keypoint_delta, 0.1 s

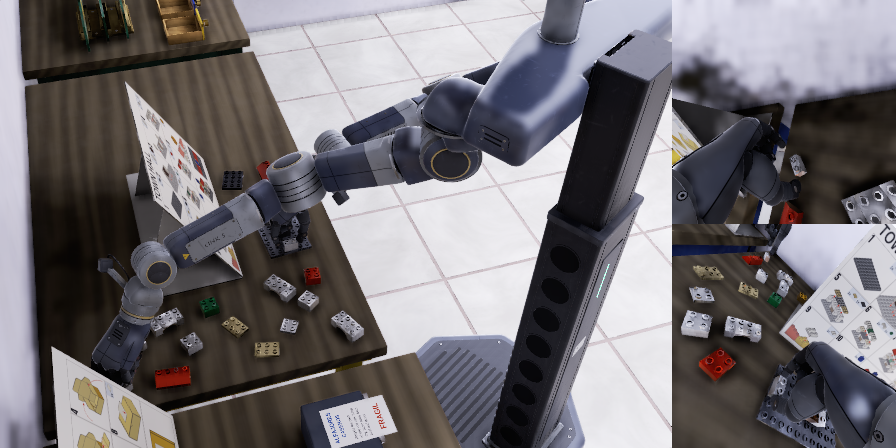R -87 1211 1219, 1 100 0, -92 1 -39, 15, tips 15 25 124, 15 66 125, 7 45 63, -10 42 56, -22 42 51. L -380 1192 846, 0 100 0, 57 0 82, 34, tips 15 -13 124, 15 -81 125, 7 -43 74, -10 -40 66, -22 -39 59. Base. Camera 1243, 1 69 73, 100 -1 0

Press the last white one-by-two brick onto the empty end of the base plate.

R499502501487500493515500505t502517496i502484495m500500500r500500500l500500500 L500500500502500504497500496t500500500m500500499r500500500l500500499 B500500500
